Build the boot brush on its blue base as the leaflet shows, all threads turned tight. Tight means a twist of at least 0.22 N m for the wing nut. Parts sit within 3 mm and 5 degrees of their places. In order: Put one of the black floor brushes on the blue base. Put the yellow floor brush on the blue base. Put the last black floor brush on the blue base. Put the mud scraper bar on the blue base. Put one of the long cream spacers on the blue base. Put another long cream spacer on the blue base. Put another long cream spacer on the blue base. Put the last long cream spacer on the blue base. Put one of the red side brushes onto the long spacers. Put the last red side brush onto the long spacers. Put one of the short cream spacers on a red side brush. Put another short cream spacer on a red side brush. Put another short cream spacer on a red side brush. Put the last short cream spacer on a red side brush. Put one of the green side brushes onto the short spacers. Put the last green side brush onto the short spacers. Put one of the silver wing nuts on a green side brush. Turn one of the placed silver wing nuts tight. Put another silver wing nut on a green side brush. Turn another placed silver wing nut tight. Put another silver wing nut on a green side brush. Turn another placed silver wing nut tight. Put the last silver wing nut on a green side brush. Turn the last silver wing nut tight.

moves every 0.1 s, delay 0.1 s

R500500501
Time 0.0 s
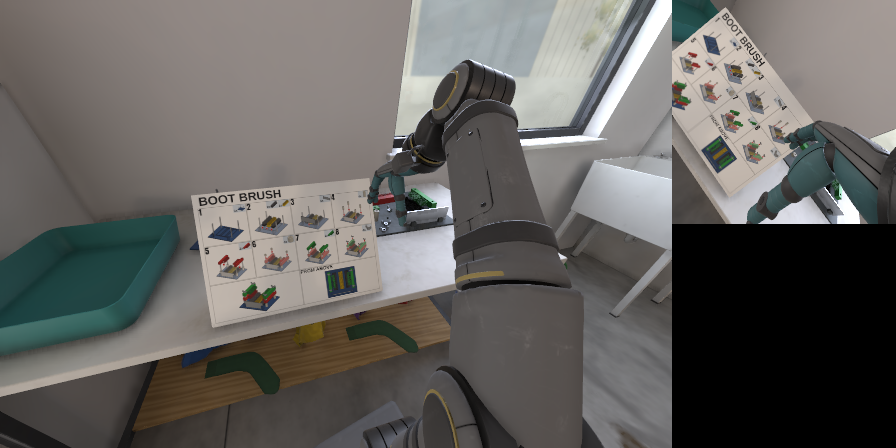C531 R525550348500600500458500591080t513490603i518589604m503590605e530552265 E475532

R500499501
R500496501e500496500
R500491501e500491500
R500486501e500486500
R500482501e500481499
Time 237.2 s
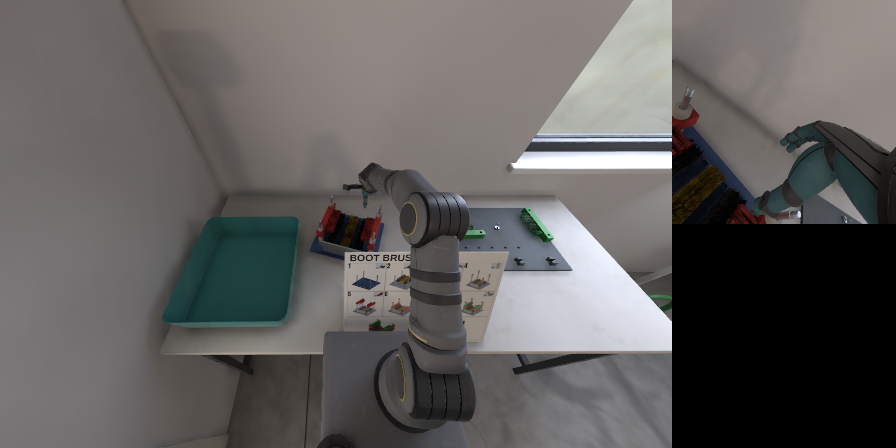C549 R534648410501600502522498598070t512497604i520580606m506580605e541570314 E500550

R550488489499495500500
R532492493499497500500
hold
hold
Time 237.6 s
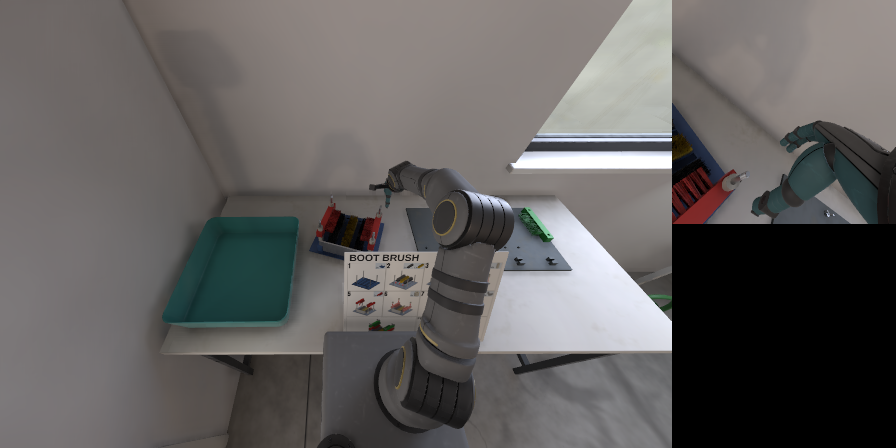C549 R550645407501600501516498599070t512497604i520580606m506580605e552566309 E500550

hold
hold
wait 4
B500496500
B500483500
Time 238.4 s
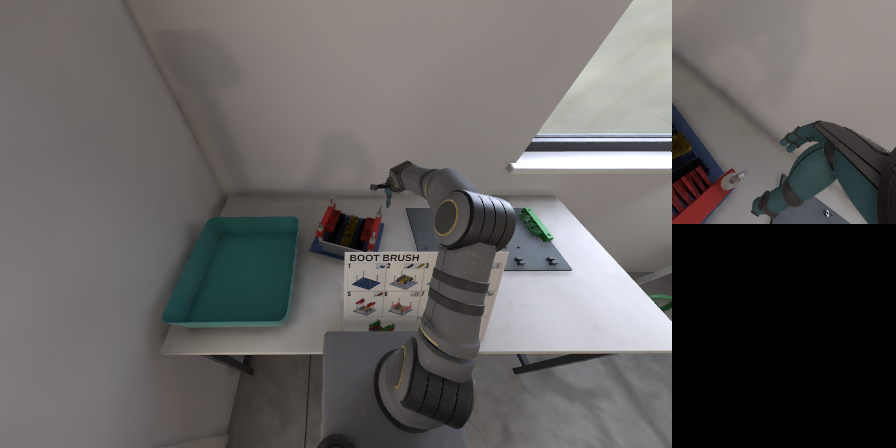C549 R550645407501600501516499599070t512497604i520580606m506580605e553565309 E500550

B500467500
R505500500500500501500 B500456500
B500452500
B500456501
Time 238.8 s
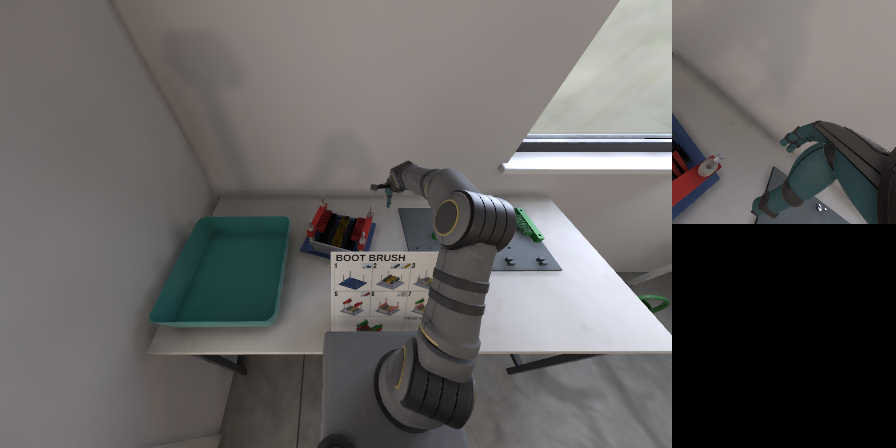C549 R550645407501600501516499599070t512497604i520580606m506580605e553566309 E500550

B500467501
B500484500
hold
hold
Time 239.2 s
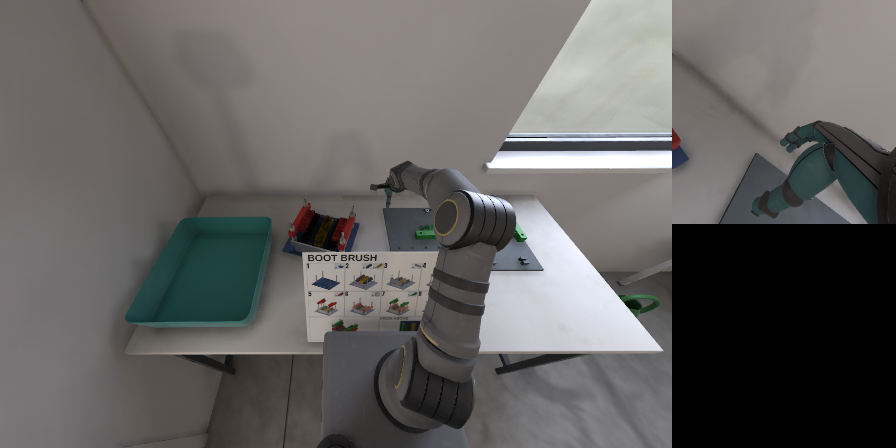C549 R549645407500600501516499599070t512497604i520580606m506580605e551566309 E500550

hold
R502500500
hold
hold
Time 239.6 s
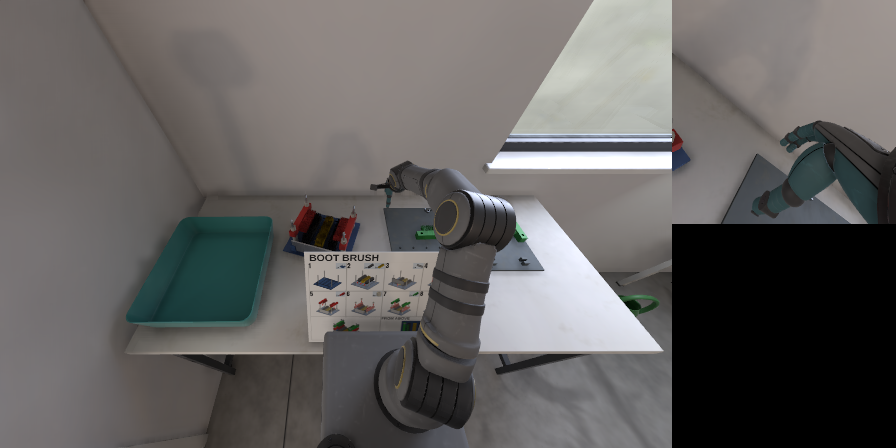C549 R550645407501600501516499599070t512497604i520580606m506580605e553566309 E500550

R515507497500498500500
R531514493500497500500
R546521490500496500500
R551524489500495500500
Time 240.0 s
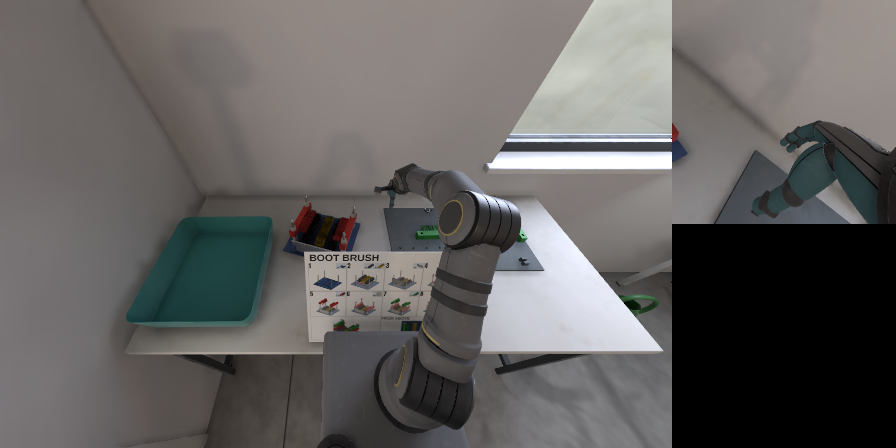C549 R555647406501600501514499599070t512497604i520580606m506580605e556566308 E500550

R555526489499494500500
R556526489499494501500
R556526489500494501500
R555526488500495501500
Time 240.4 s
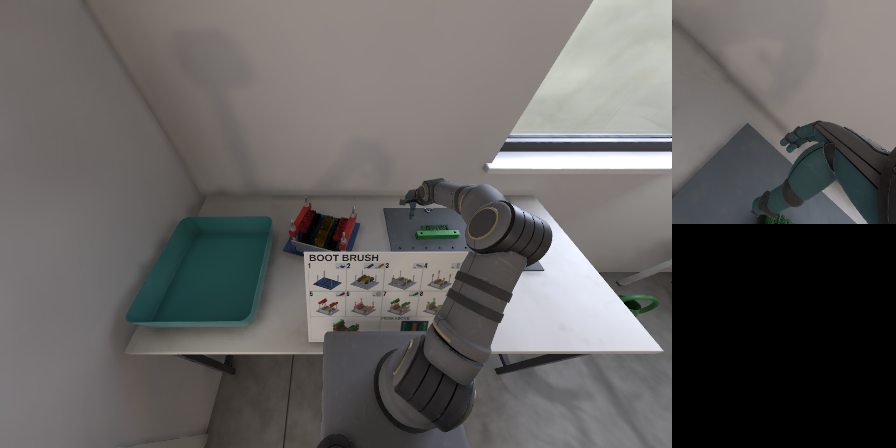C549 R574656402501600500507500600070t512497604i520580606m506580605e570572306 E500550

R554525488500495500500
R551524489500495500500
R544521491500495500500
R535518492500496500500
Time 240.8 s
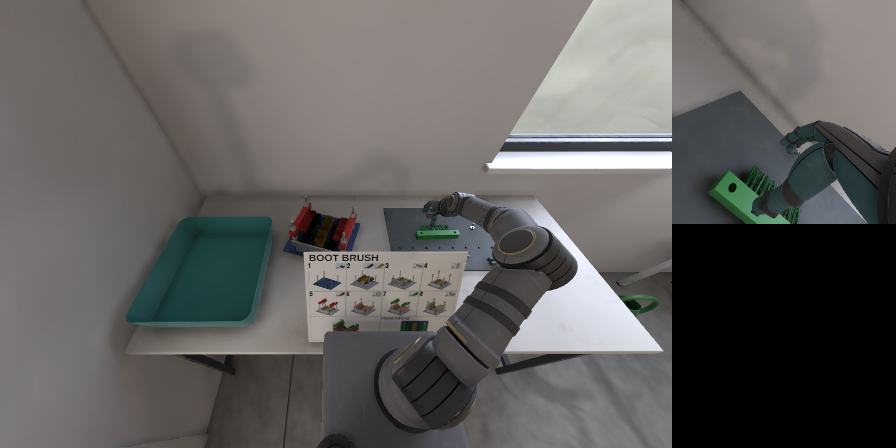C549 R594666397500600500500500600070t512497604i520580606m506580605e585583302 E500550

R522511495
hold
hold
hold
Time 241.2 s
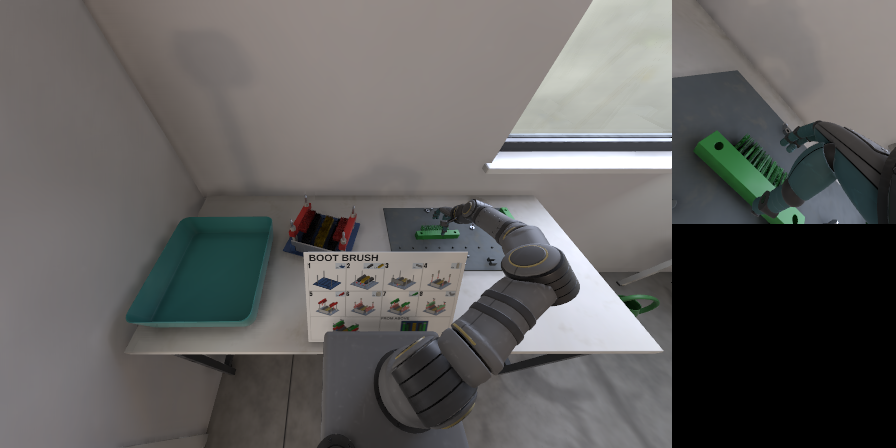C549 R604671395500600500497500600070t512497604i520580606m506580605e591591300 E500550

hold
hold
hold
R498499501
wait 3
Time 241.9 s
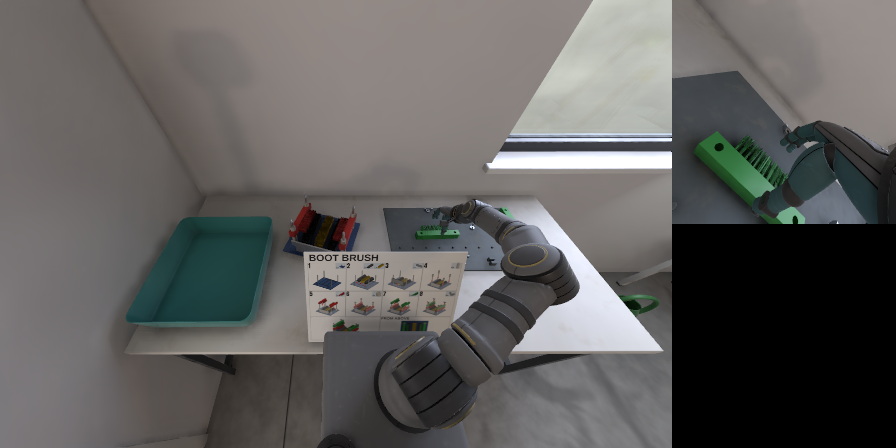C549 R603671395500600500497500600070t512497604i520580606m506580605e591591300 E500550

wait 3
R501511499
R501521499499500500500
R501526499
R501523500
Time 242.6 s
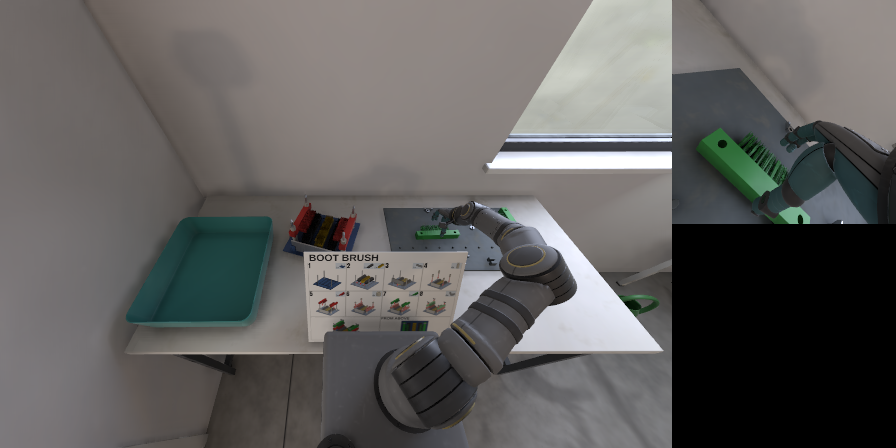C549 R603675395500600500497500600070t512497604i520580606m506580605e591594301 E500550

R501514500
R500506500
hold
hold
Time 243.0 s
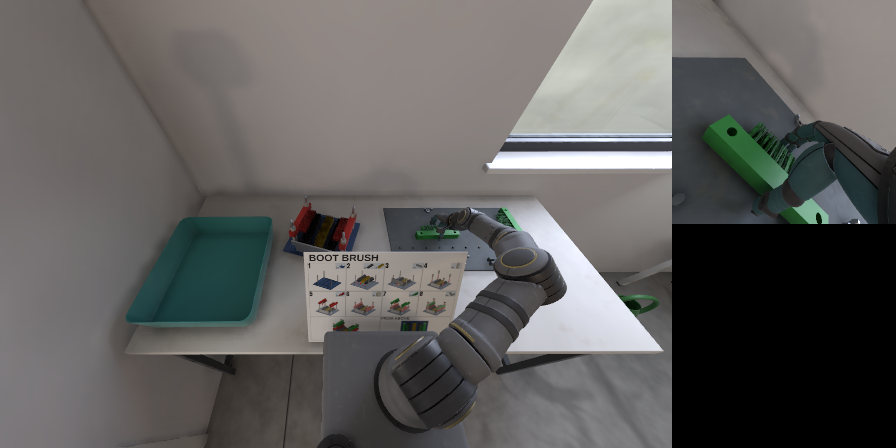C549 R604680395500600499497501600070t512497604i520580606m506580605e591596302 E500550

Rt500503500i500498500m500498500
Rt500509500i500493500m500492500
Rt500512500i500489500m500488500
Rt500512500i500489500m500488500
Rt500507500i500489500m500491500
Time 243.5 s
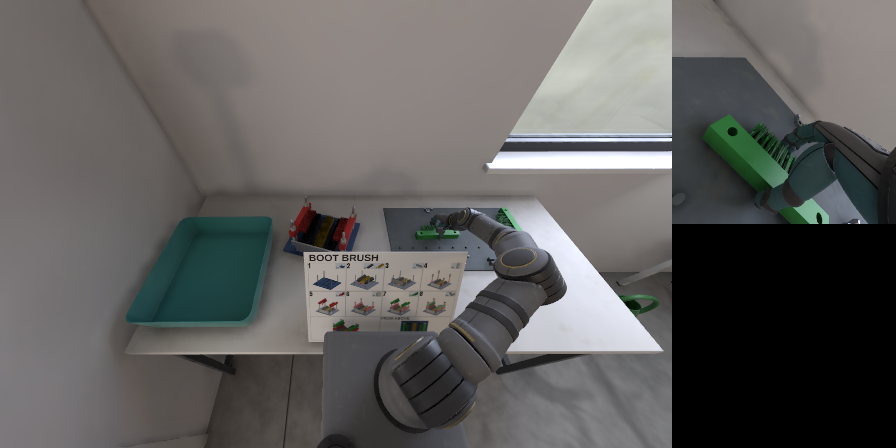C549 R604680395500600499497501600056t512505605i520574606m506573606e591596302 E500550

Rt500504500i500501500m499500499
Rt501509500i499501500m499499499
Rt501514500i499499500m499497499
Rt501512500i499496500
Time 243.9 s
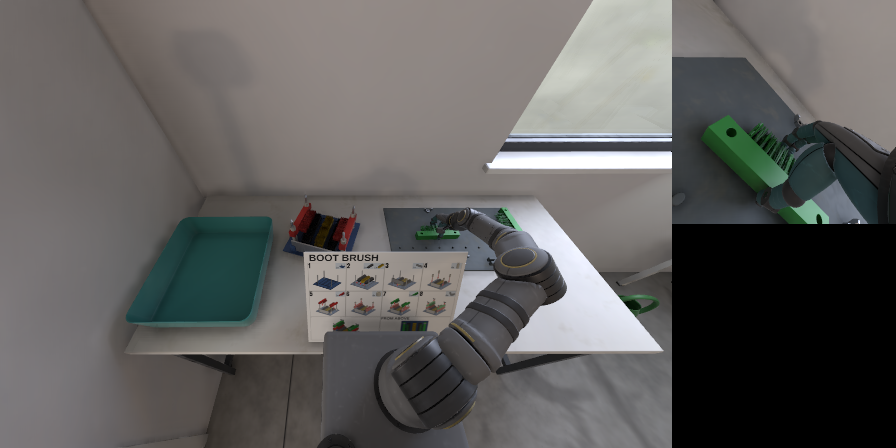C549 R604680395500600499497501600054t512506604i520572606m505572605e591596302 E500550

Ri500494499m500493499
hold
Ri500495500
Rt500511499m500494499
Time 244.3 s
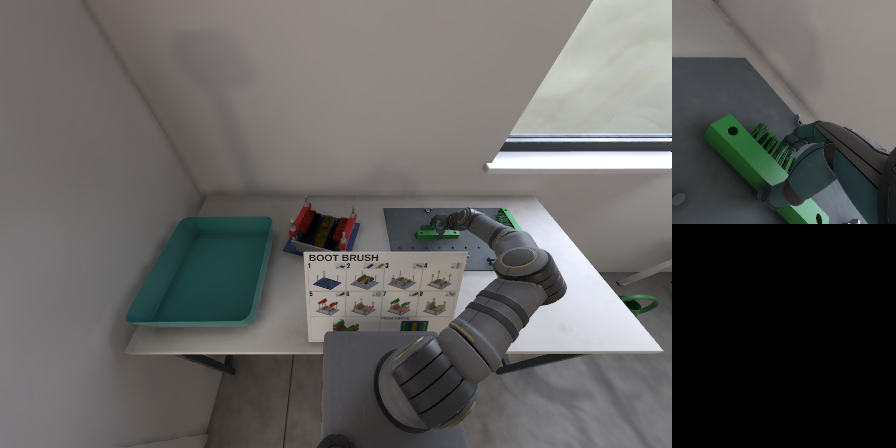C549 R604680395500600499497501600052t513507605i520572605m505572605e591596302 E500550

hold
R499498500
R497490500500499500500
R492481499500497500500
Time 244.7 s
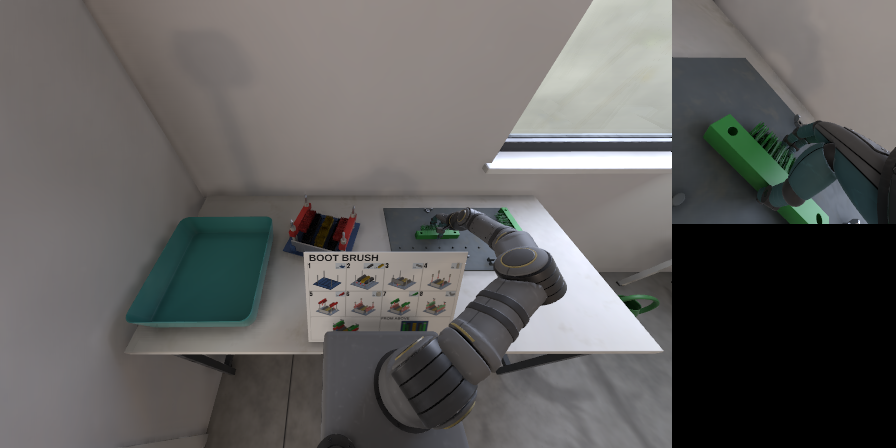C549 R604680395500600499497501600053t513507605i520572605m505572605e591596302 E500550

R480475498500493500500e501485492
R467473498500488500500
R454473497500482500500
R445474496500478500500
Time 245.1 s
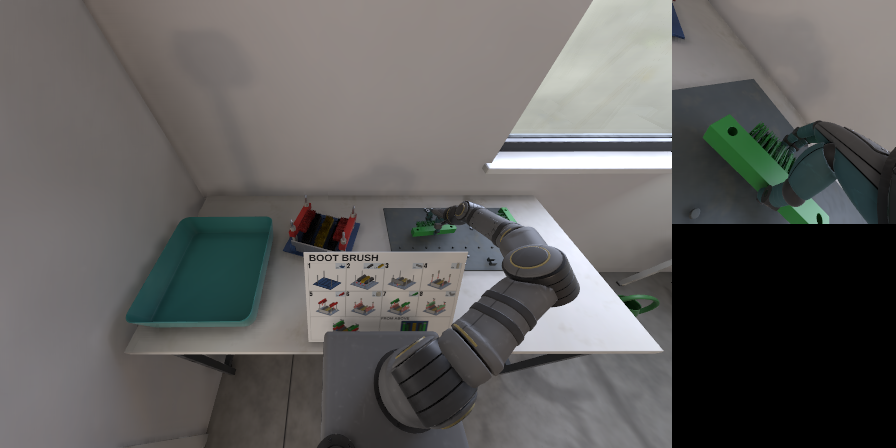C549 R595671395500600500486500599053t513507605i520572605m505572605e591591300 E500550

R439476496500477500500
R437476496500476500500
R437476496500476500500
R438476495499476501500
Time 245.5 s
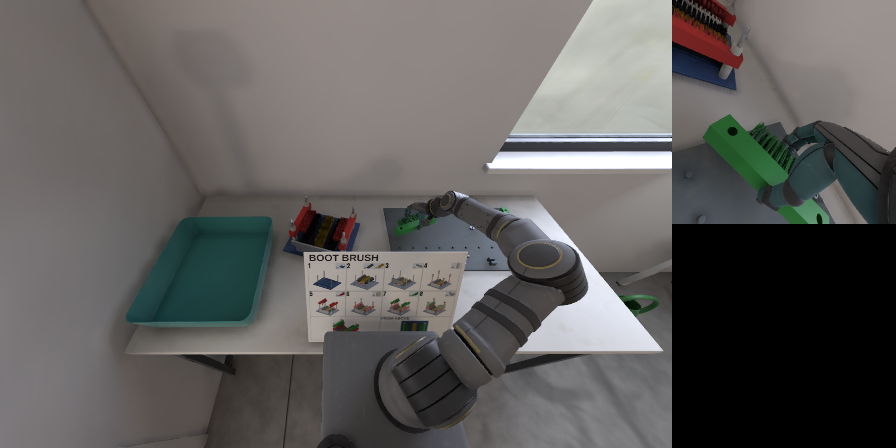C549 R573662393501600500457500591053t513507605i520572605m505572605e590586298 E500550

R438476495499476501500
R438475496500476500500e491499510
R437475496500477500500
R438476496500477500500
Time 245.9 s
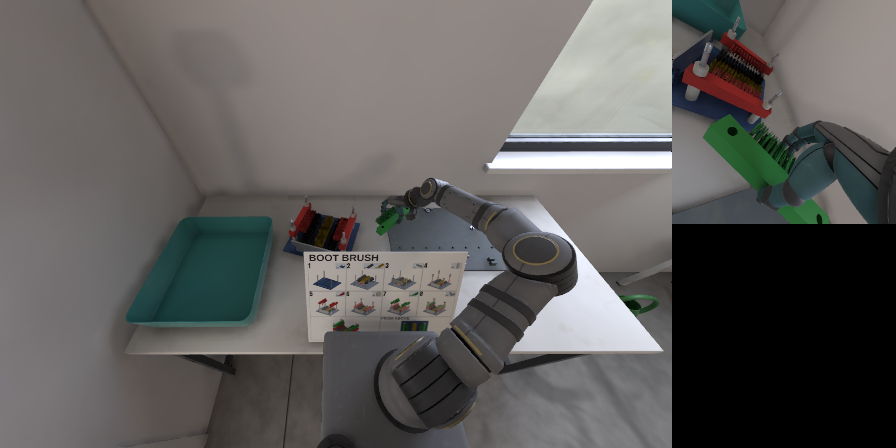C549 R550653391501600500432501573053t513507605i520572605m505572605e587583301 E500550

R438477496500477501500
R439479496500477501500t499511499
R441483496500477501500
R444488496500478500500
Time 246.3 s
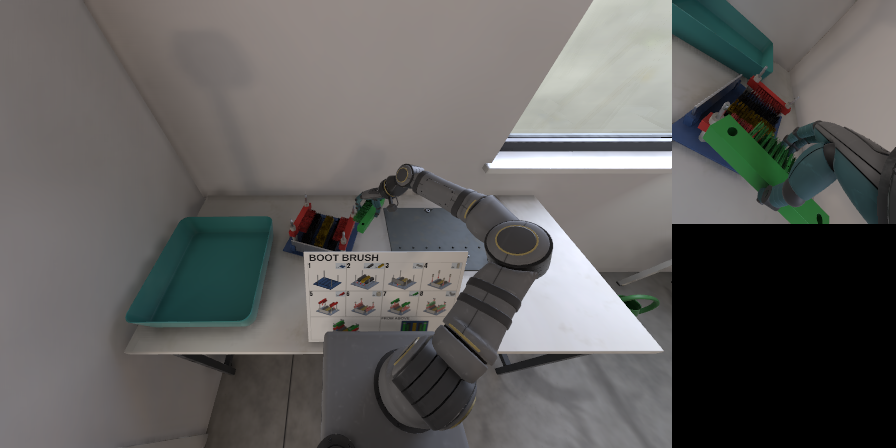C549 R526645390501600500413500550053t512507604i520572605m505572605e581583307 E500550

R454499496500482500500
R465507497500487500500
R480508498500493500500
R492504500
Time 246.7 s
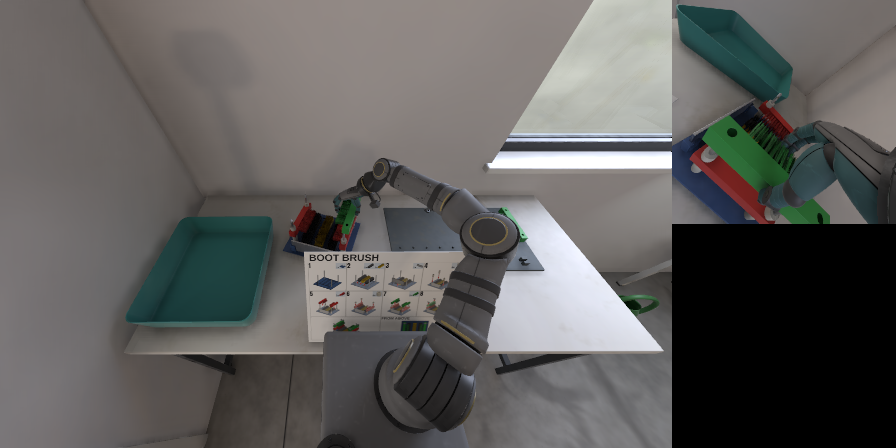C549 R510645388501600500404501529053t511507604i520572605m505572605e572587315 E500550

hold
hold
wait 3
R502499499
hold
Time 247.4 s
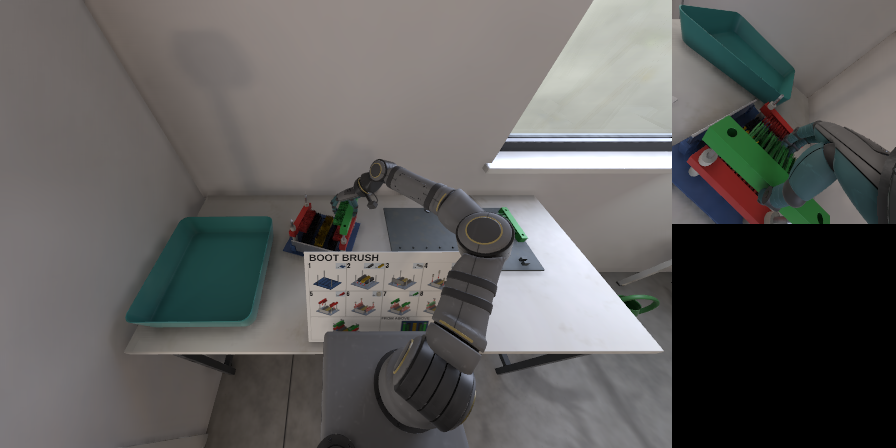C549 R509646389501600500404501529053t511507604i520572605m505572605e572587316 E500550

hold
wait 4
R500500501499501501500
R499501501498502502500t501511500
R499503501
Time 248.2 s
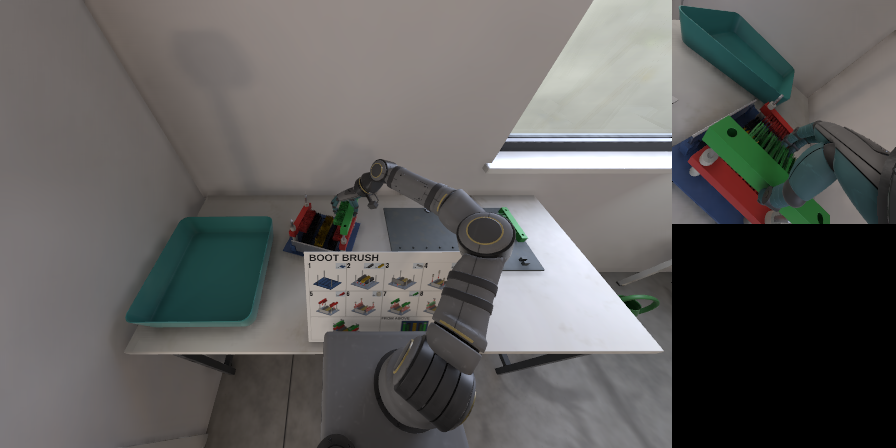C549 R509646389500600499405500530053t511507604i520572605m505572605e572587316 E500550

R500505500
R500505500e503505500
R500505500
R500505500
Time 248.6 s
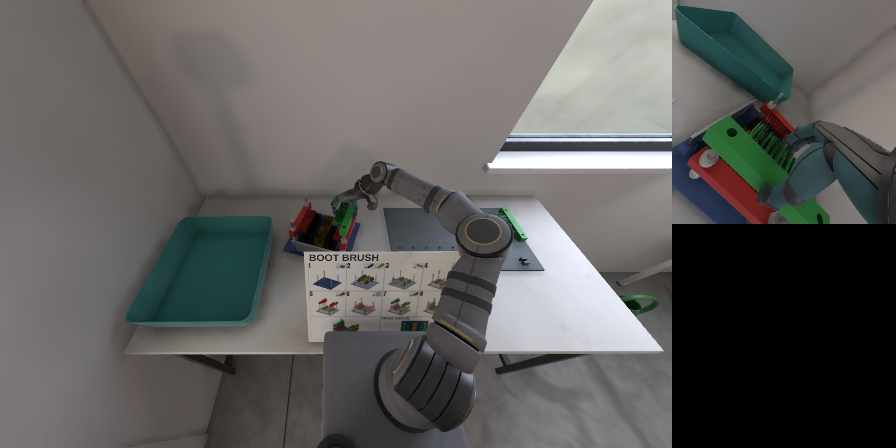C549 R509648389499600499405499531053t512507605i520572605m505572605e572588316 E500550

R501505500
hold
R501501500
hold
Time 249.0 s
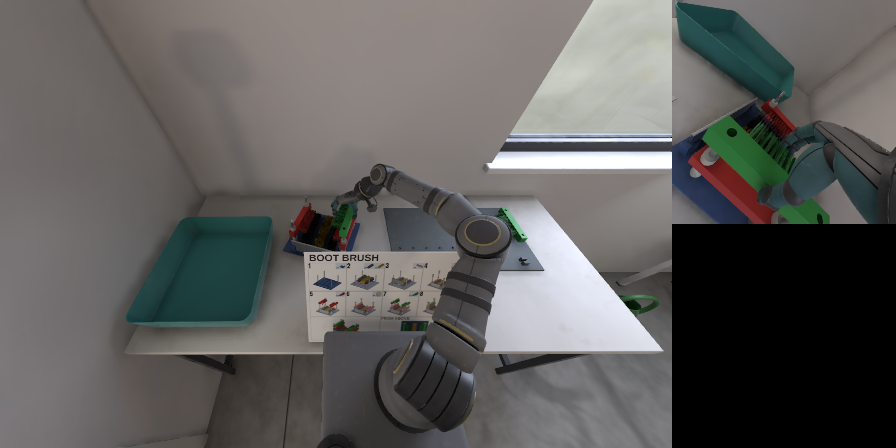C549 R509649389499600499405499531053t512507605i520572605m505572605e573590316 E500550

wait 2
R500509500
R500519500
R500524500
R500521499
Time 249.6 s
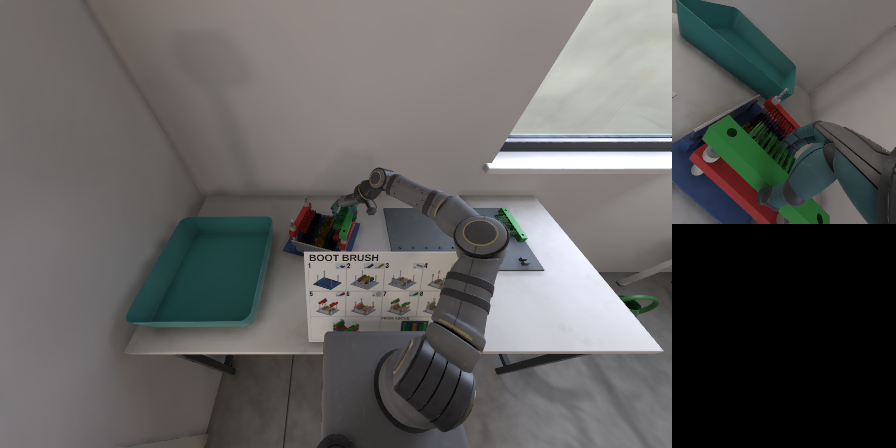C549 R509654389499600499405500531053t512507605i520572605m505572605e573591317 E500550

R500512499
hold
R500501500
hold
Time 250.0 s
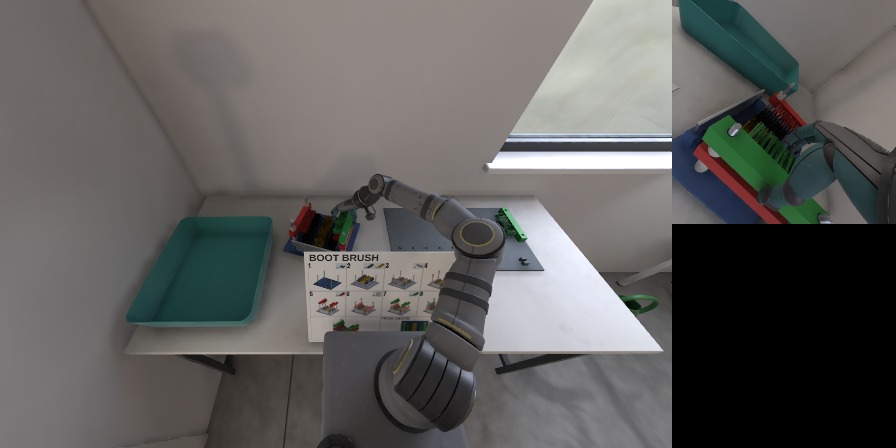C549 R509658389499600499405499531053t512507605i520572605m505572605e573594318 E500550

hold
Rt501508500i499496500m500496500
Rt500503500i500499500m500499500
Rt500499500i500501500m500501500
Rt500499500i500501500m500501500
Rt500498500i500502500m500502500
Rt500498500i500503500m500502500
Rt500494500i500506500m500506500
Rt501494500i500506500m500506500
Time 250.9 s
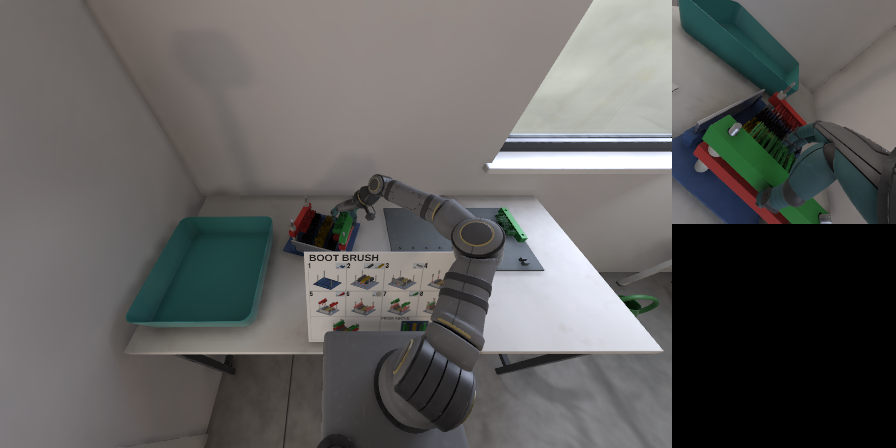C549 R509659389499600499405500531061t512503605i520577606m505576605e573594318 E500550

hold
hold
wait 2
R501489500
R502478500500501500500
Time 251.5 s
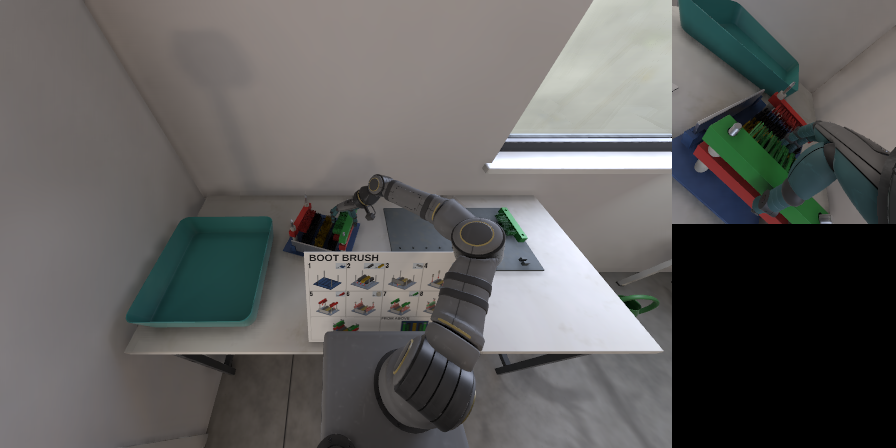C549 R509659389499600499405499531070t512498605i520581606m505580605e573594318 E500550

R505471501500505500500
R510472502500510500500
R516480503500516500500
R521489504500521500500
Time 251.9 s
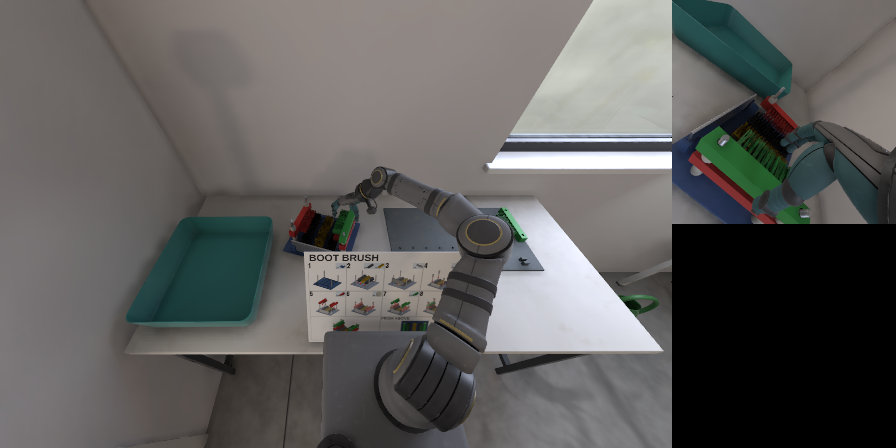C549 R511650389499600499407499536070t513498605i520581606m505580605e573588315 E500550

R526495505500526500500
R529497506500530500500
R531497507500532500500e498473482
R531498507500532500500
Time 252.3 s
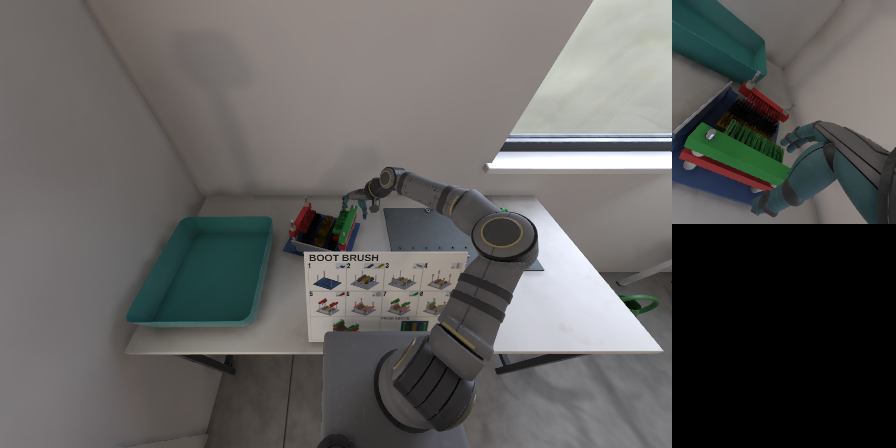C549 R519647391499600499423500563070t513498605i520581606m505580605e575579309 E500550

R530499506500531499500
R529500506500530499500
R528503506500530499500
R529506506501530500500
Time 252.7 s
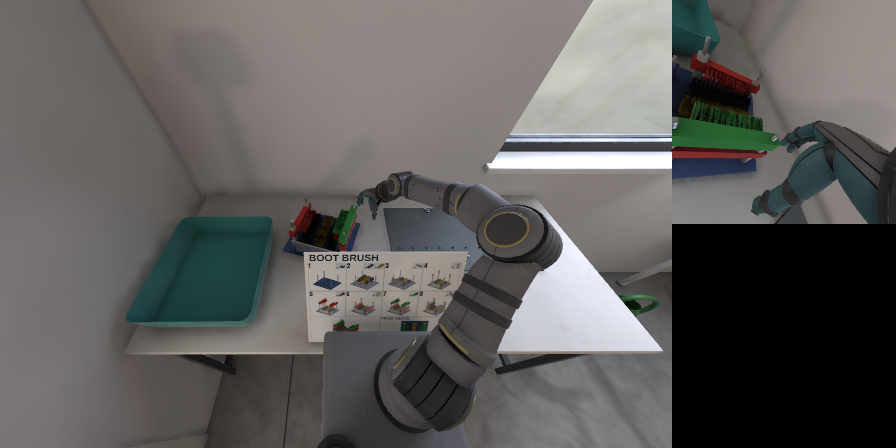C549 R531647393499600499454500589070t513498605i520581606m505580605e570569304 E500550

R529508507501531500500
R529509506500531500500
R527509506500529499500
R524509506500525499500
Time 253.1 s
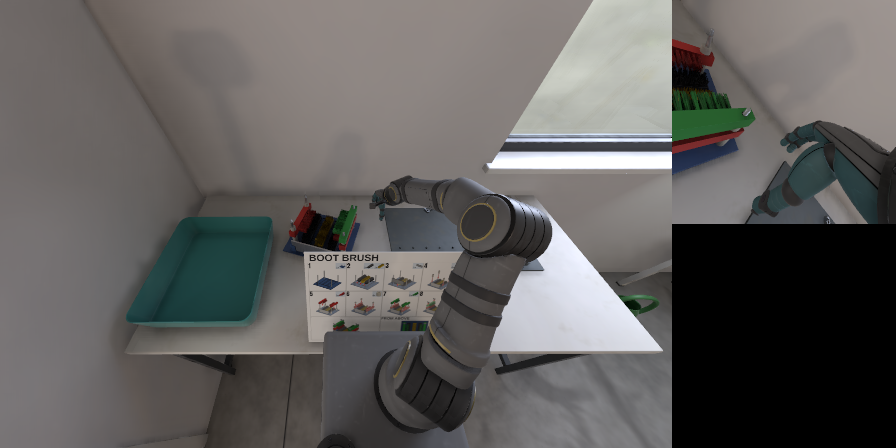C549 R541650396499600500491500600070t513498605i520581606m505580605e559563303 E500550

R516506504501516499500
hold
R502501500500502500500
hold
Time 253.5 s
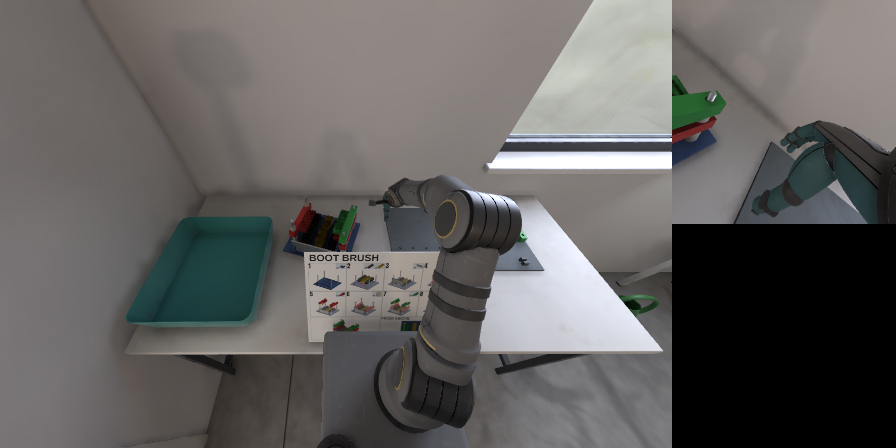C549 R548652397499600501515499599070t513498605i520581606m505580605e551562305 E500550

hold
hold
hold
B500498500
B500491500
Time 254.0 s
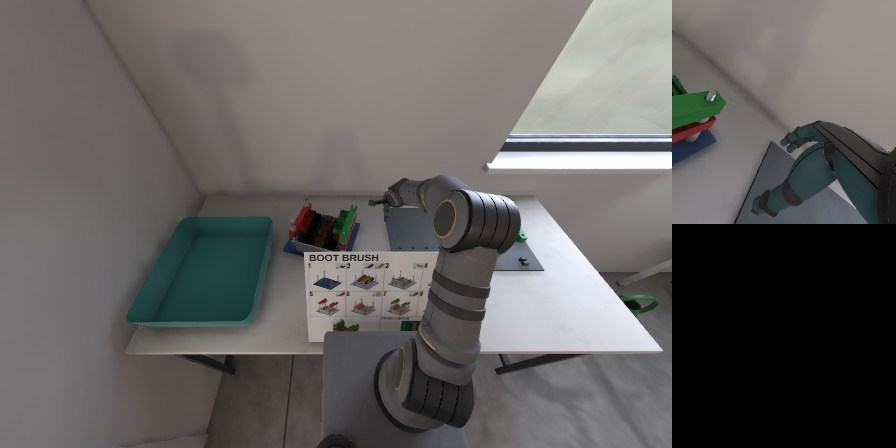C549 R548652397499600500515500599070t513498605i520581606m505580605e551562305 E500550

B500481500
B500471500
B500461500
B500453500
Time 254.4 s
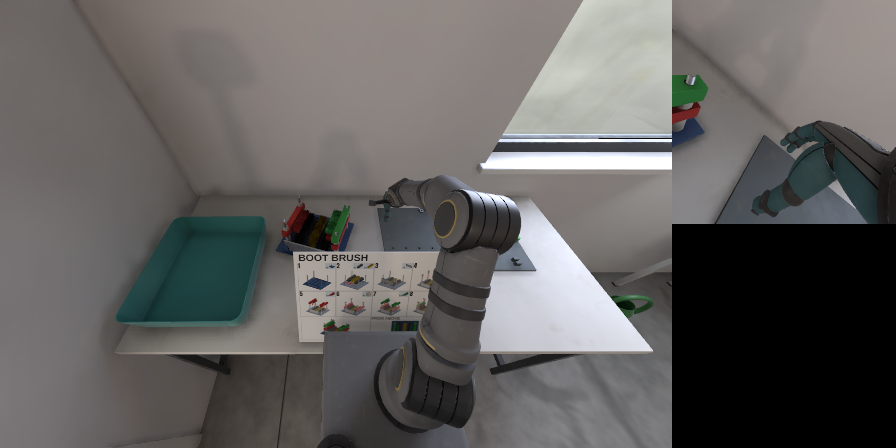C549 R548652397499600500515500599070t513498605i520581606m505580605e549562305 E500550

R502499500 B500446500
B499441500
B499436500
B500433500
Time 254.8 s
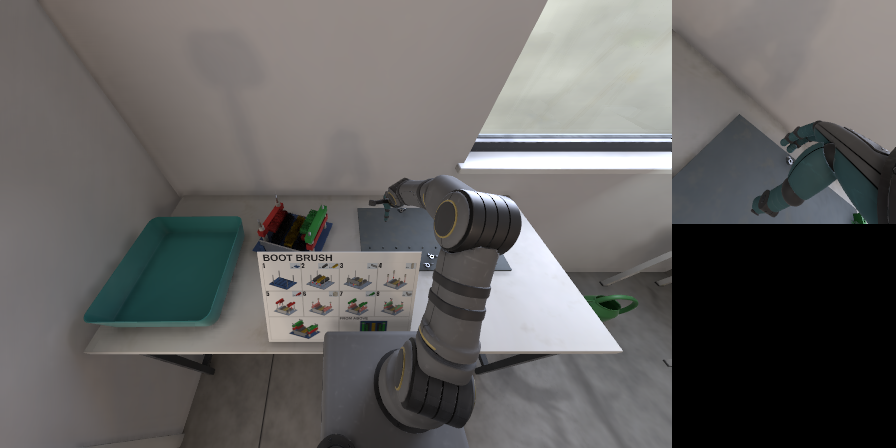C549 R548652397499600500515500599070t513498605i520581606m505580605e548562305 E500550

B500432500
B500432500
B500434500
B500437500
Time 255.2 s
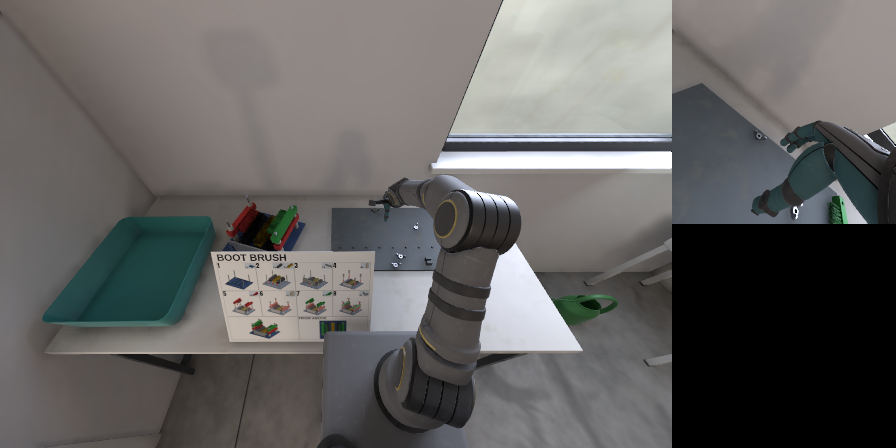C549 R548652397499600500515500599070t513498605i520581606m505580605e547562305 E500550

B500442500
B500449500
B500456500
B499464500
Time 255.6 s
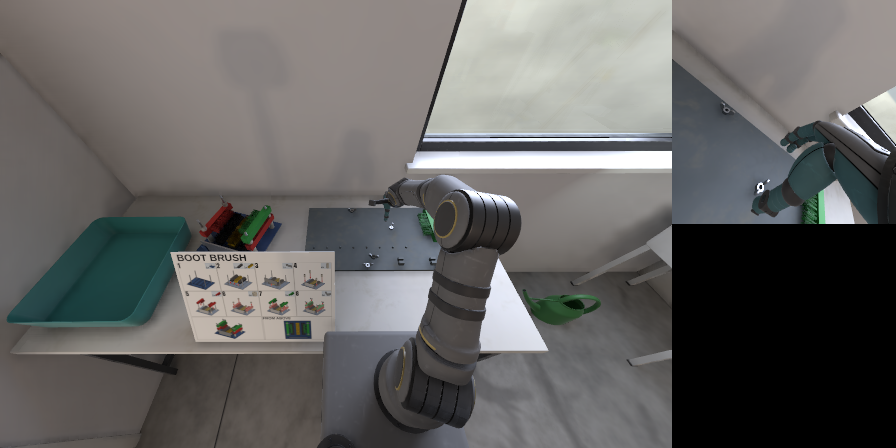C549 R548652397499600500515500599070t513498605i520581606m505580605e548562305 E500550

R499500500 B499473500
B500484500
B500494500
hold
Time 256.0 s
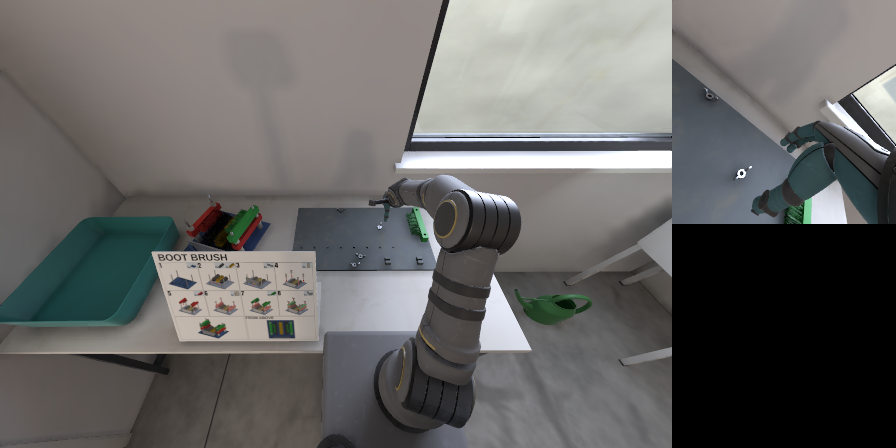C549 R548652397499600500515500599070t513498605i520581606m505580605e550562305 E500550

hold
hold
hold
R508504502500508500500
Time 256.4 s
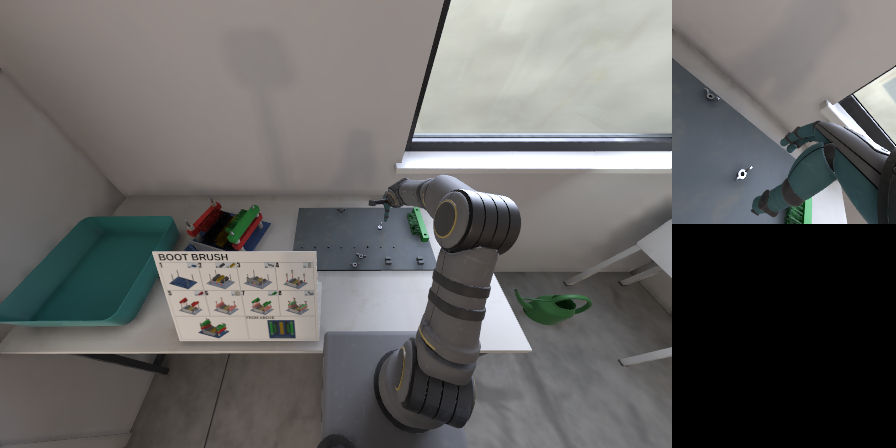C549 R548652397499600500515500599070t513498605i520581606m505580605e551562305 E500550

R516507504500517500500
R523511506500524500500
R527511506500528500500
R528512506500530499500
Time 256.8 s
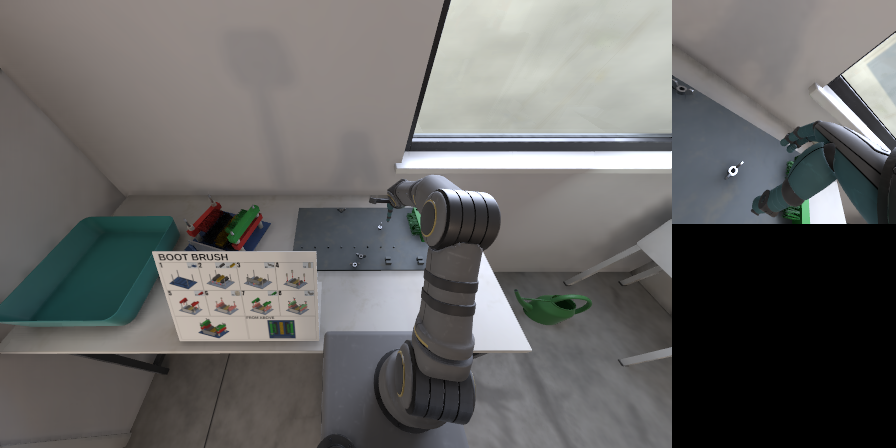C549 R555656399499600500541500591070t513498605i520581606m505580605e544564309 E500550

R528512507500530499500
R528512507500530499500
R529513507500530500500
R528513506500530500500
